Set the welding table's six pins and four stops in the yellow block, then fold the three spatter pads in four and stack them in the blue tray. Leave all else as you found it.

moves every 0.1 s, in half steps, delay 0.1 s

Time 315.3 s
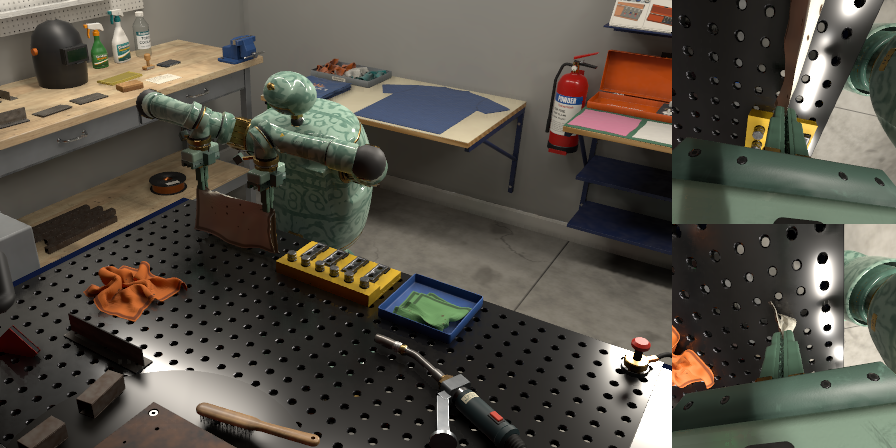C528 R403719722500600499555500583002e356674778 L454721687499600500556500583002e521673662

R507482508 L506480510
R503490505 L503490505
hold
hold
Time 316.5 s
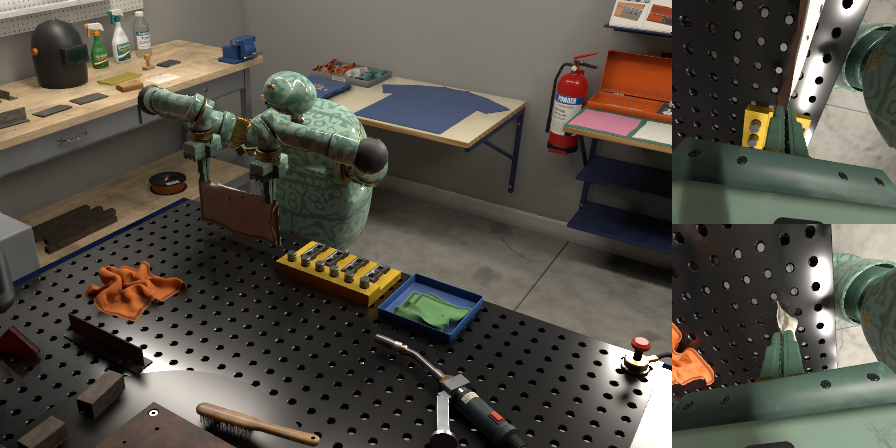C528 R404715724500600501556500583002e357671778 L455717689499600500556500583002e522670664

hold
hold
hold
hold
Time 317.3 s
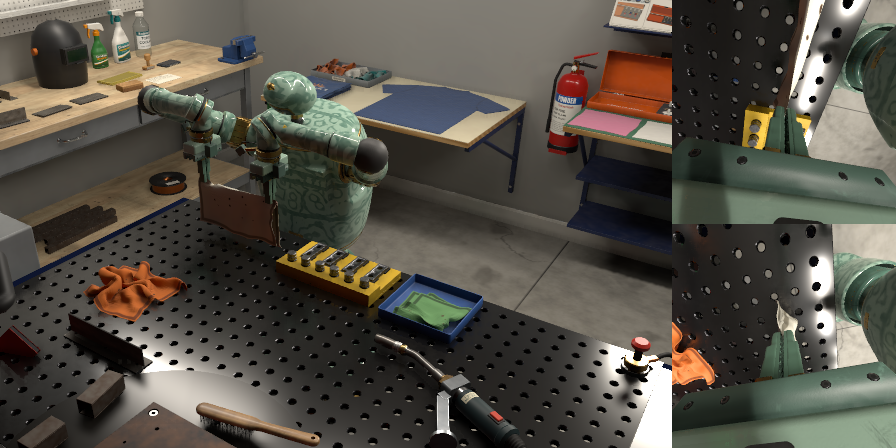C528 R404715724500600500556500583002e357671778 L455717689499600500556501583002e522670664

R481502472491500505500 L482502474491500505500
R477502469490500506500 L479502468490500506500
R475502466491500508500 L477502465490500506500
R476502463491500508500 L475502466488500507500
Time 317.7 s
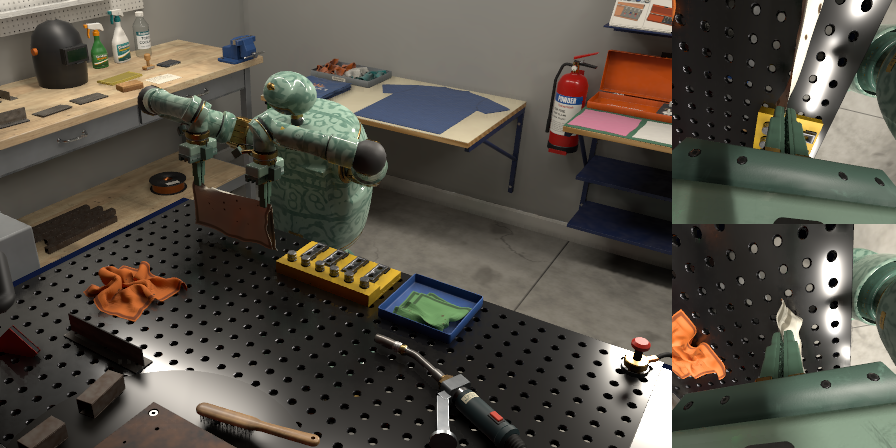C528 R400716718496600494556507583002e357671778 L451717683496600495556507583002e521671663

R476502463488500507500 L474502464489500509500
R476502463488500507500 L474502464489500509500
R476502463488500507500 L476502463488500507500
R476502463488500507500 L476502463488500507500
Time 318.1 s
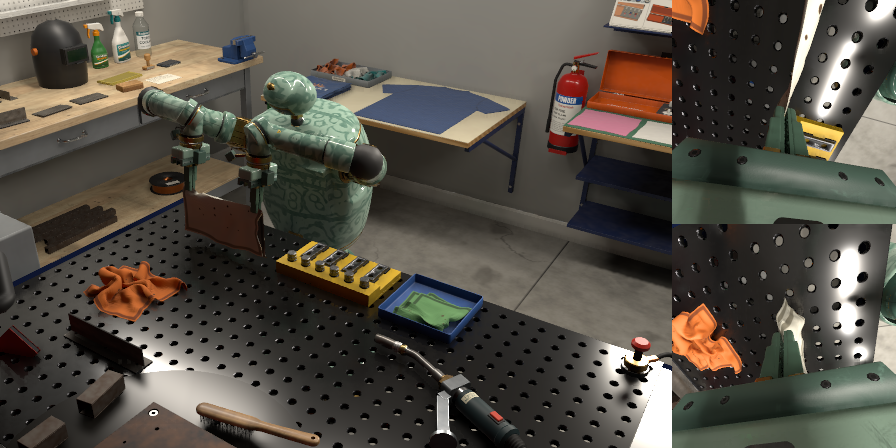C528 R394716710491599487555516582002e358672776 L445718675491599487555516582002e519673662

R473502463488500507500 L477502465489500509500
R474502464489500509500 L477500465489500509500
R476502463489500509500 L477500465488500507500
R476500463488500507500 L474500464488500507500
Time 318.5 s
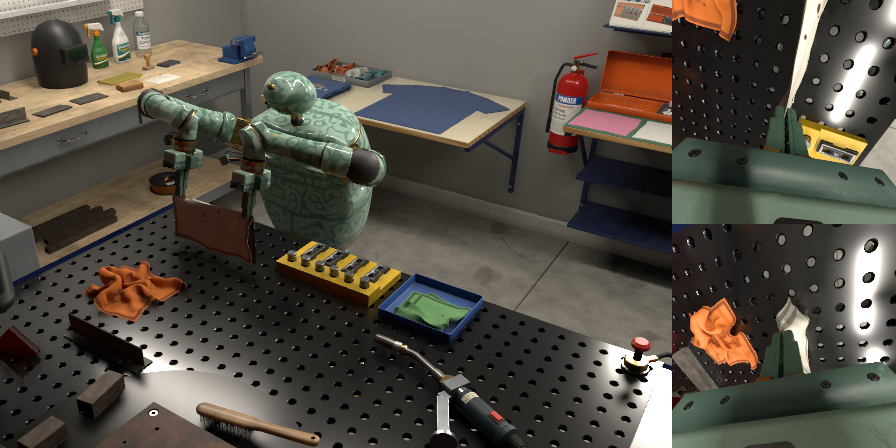C528 R389717702486597480554525580002e358673774 L440718667486597479554525580002e517676661

R476500463488500507500 L474502464489500509500
R476502463488500507500e500504496 L475502466489500509500e489524493
R476502463489500509500 L477500465488500507500
R475500466489500509500 L476500463488500507500
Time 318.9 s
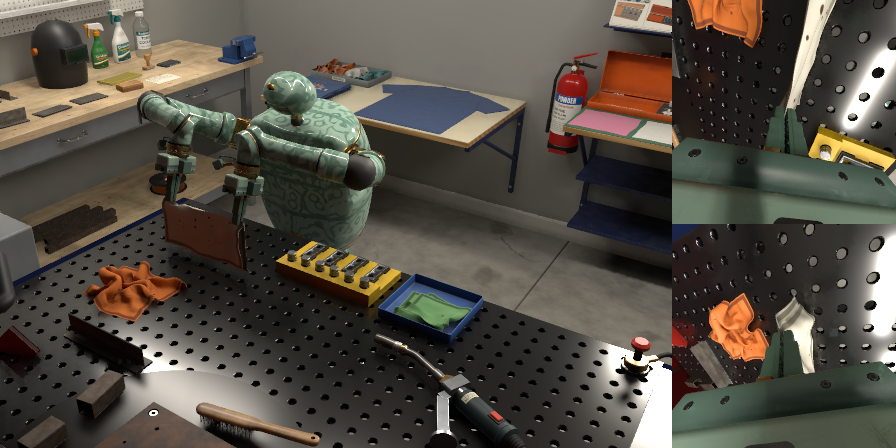C528 R383718694481594472553534578002e358674772 L435719659481594472552534578002e515680660

R474500464488500507500 L476500463489500509500
R478502467490500506500 L478500467491500508500
R480500470490500506500 L481502472491500505500
R485500479491500505500 L485500479491500505500
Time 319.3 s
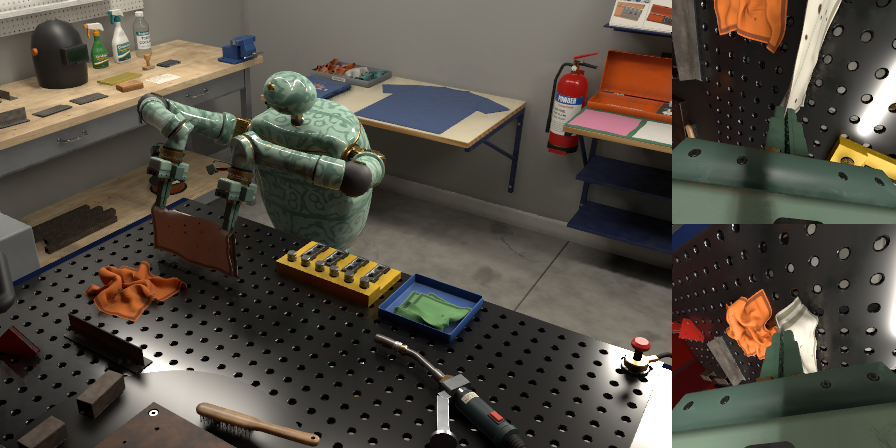C528 R378718686476591465551542575002e359675770 L429719651476591465551542575002e512684659

R489498486495500503500 L489498486493500504500
R496498493497500502500
hold
hold
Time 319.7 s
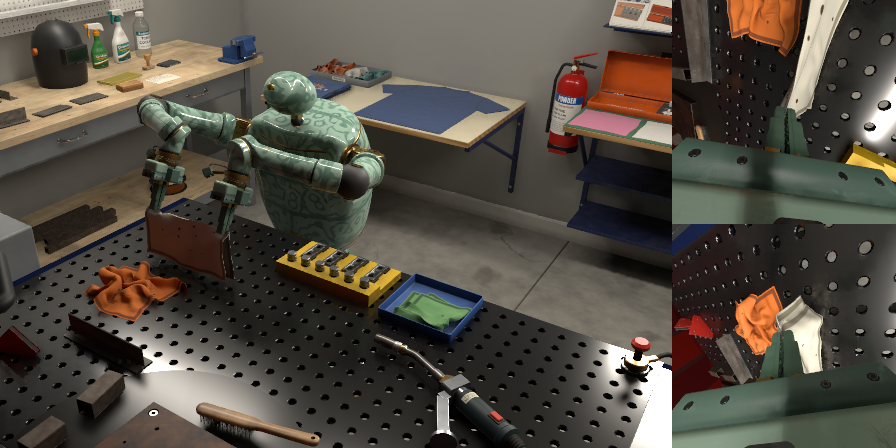C528 R375718682474588461550547573002e359676769 L427720648474589461550547573002e511685658

hold
hold
hold
hold
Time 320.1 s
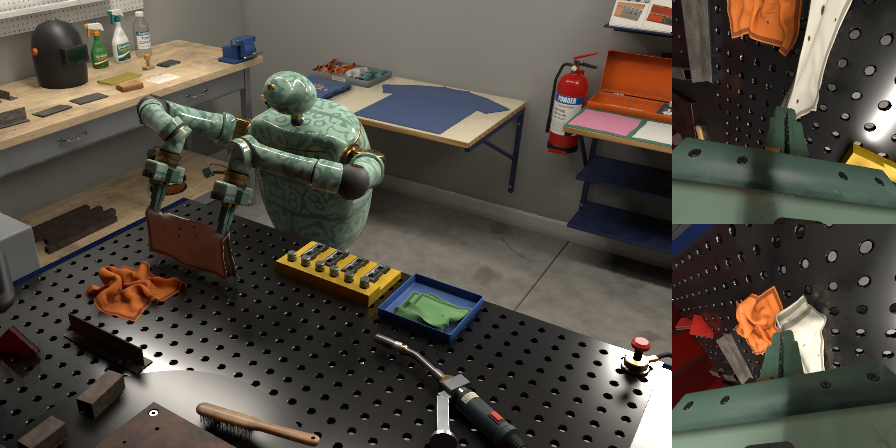C528 R375718682474588461550547573002e359676769 L427720648474588461549547573002e511685658

hold
hold
hold
hold
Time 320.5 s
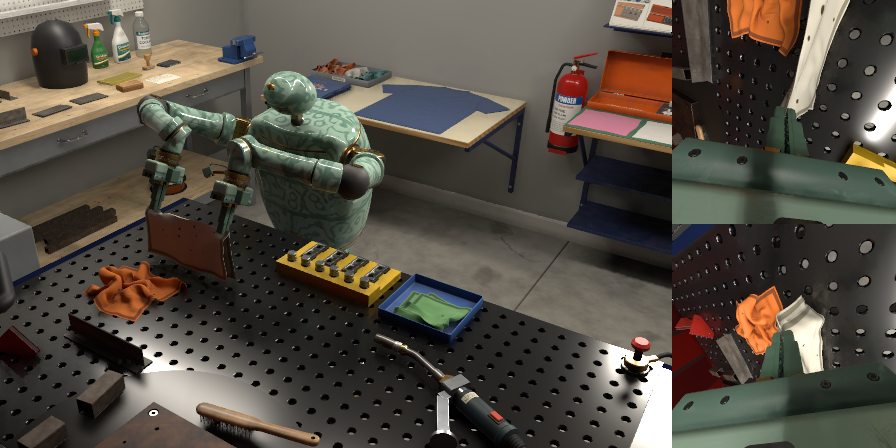C528 R375718682474588461550547573002e359676769 L427720648474588461549547573002e511685658

hold
hold
hold
hold
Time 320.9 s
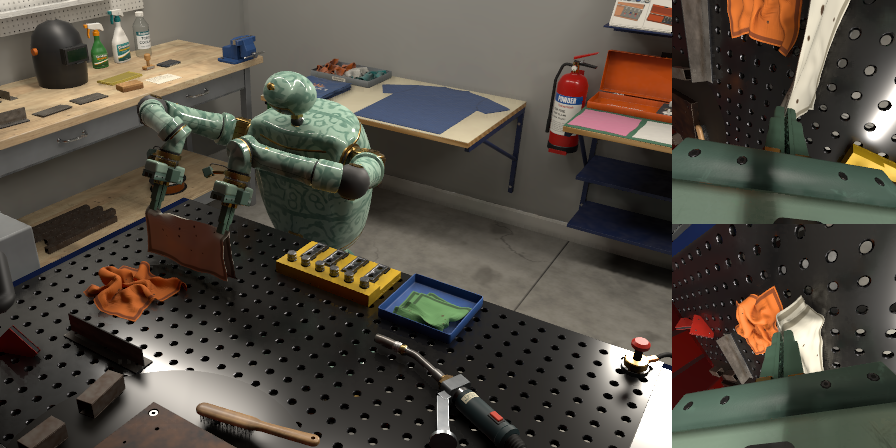C528 R375718682474588461550547573002e359676769 L427720648474588461549547573002e511685658

R503502505 L505502504
R506506510 L508506509
R511508514 L511510514
R513512518502500499500 L511512519502500499500
R516514523 L516514523
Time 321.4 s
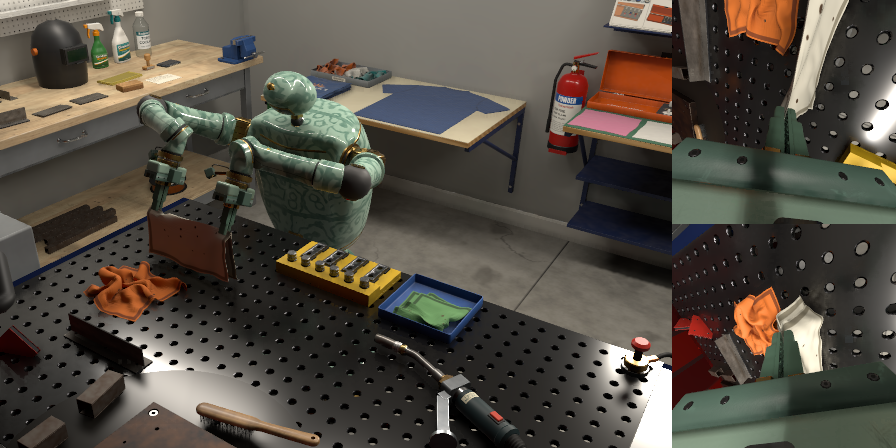C528 R376720684474588461550547573002e358676770 L428721649474588461549547573002e512686658

R517516525502498499500 L517516525502500499500
R518516526502500499500 L518516526502500499500
R518516526502500499500 L518516526
R518516526502500499500 L518516526502500499500
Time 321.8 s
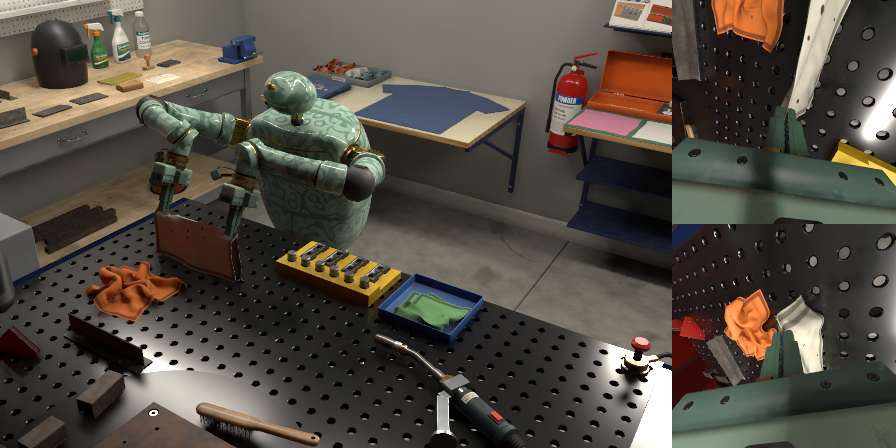C528 R380723689474589462550546574002e357677772 L431725654474589462550545574002e515686658

R518516526502500499500 L517516525
R518518526502500499500 L517518525502500499500
R517518525502500499500 L517518525
R517518525502500499500 L517518525502500499500
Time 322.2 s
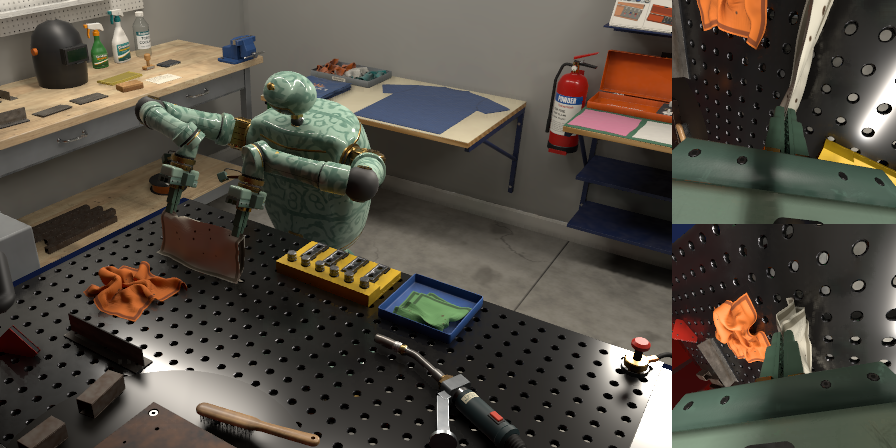C528 R383727694475589463550545574002e355678774 L435728660475590463550545574002e517686657

R517518525 L517518525
R517520525502500499500 L517520525502500499500
R516520523 L516520523
R514520524 L516520523502500499500
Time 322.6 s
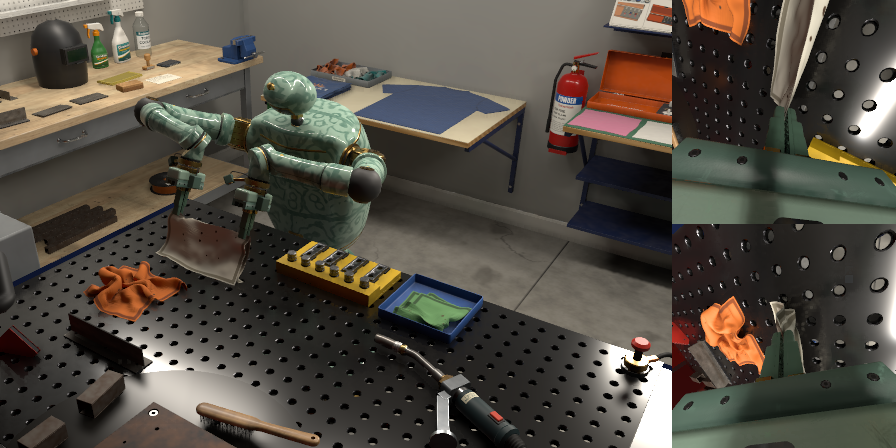C528 R387731699475590464550543575002e354680775 L439733665475590464550544575002e519687657

R514520524502500499500 L516522523
R517522525 L516522523501500497500
R516522523 L516522523
R516522523502500499500 L514520524
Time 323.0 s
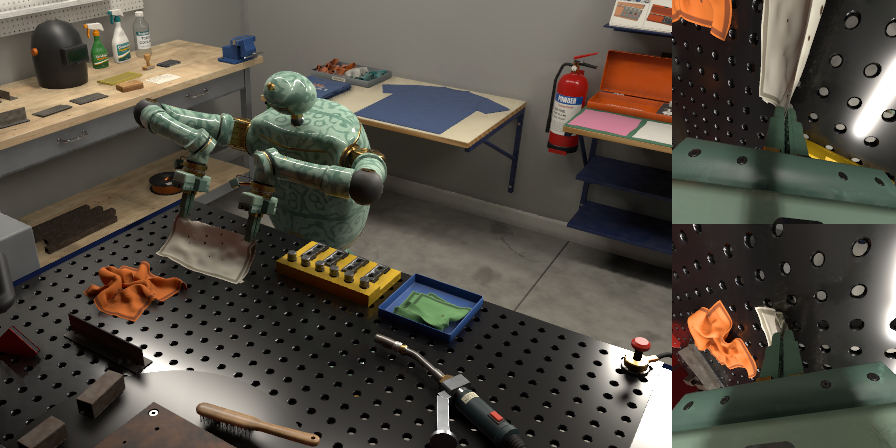C528 R390736704476591465551543575002e353682776 L442738670476590465550543575002e520688657

R516522523 L516522523502500499500
R516522523 L515522521
R515522521 L515522521
R513522522502500499500 L515522521502500499500
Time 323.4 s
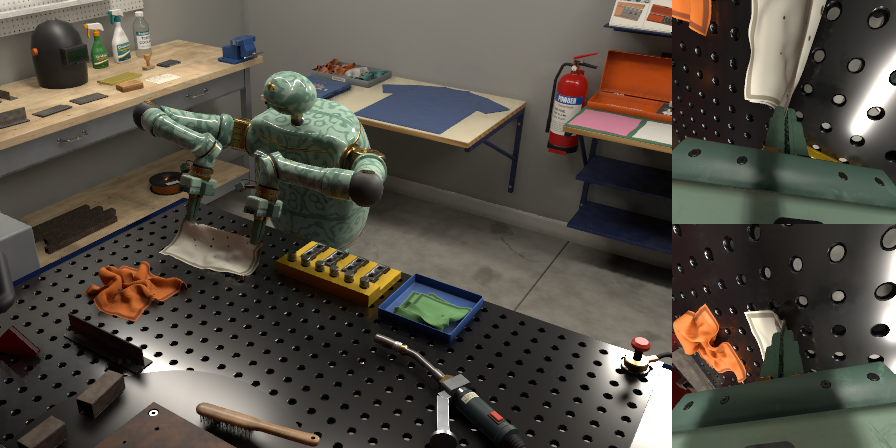C528 R393741709476591466551542575002e353684776 L445742674477591465551542575002e520689656

R514522524 L516524523
R515522521 L515522521
R515522521 L513522522
R515522521 L513522522
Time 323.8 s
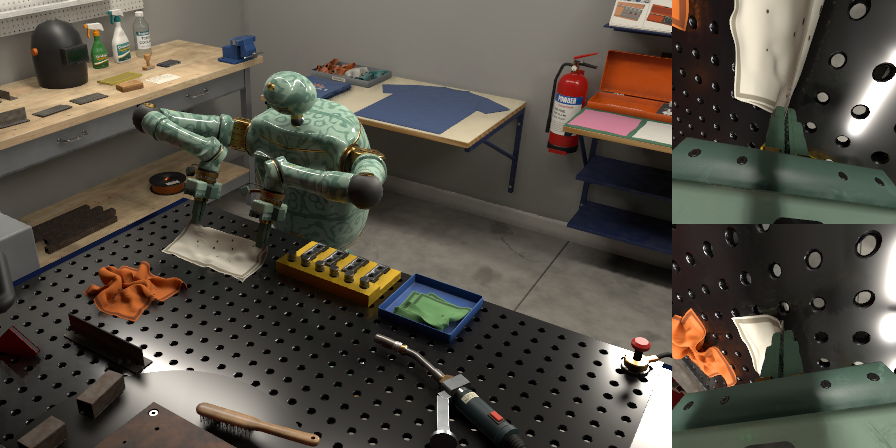C528 R396746713477591466551541576002e352686776 L448747679477591466551541576002e519691656

R516522523 L515522521
R515520521 L514520520
R513516518 L513518518
R511512514 L509514515e495516496
